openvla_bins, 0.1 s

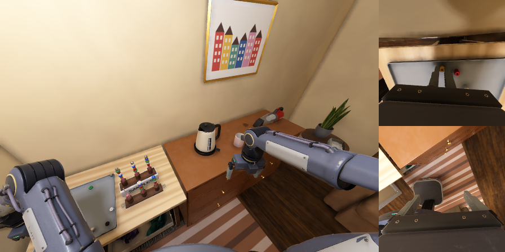R 232 217 556, 0 80 60, 100 -3 4, 110. L -683 481 591, 0 80 60, -34 -56 75, 12. Base. Camera 1568, 0 -80 -60

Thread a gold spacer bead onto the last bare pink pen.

128 128 128 128 128 128 255 134 114 123 128 134 133 0 128 128 128
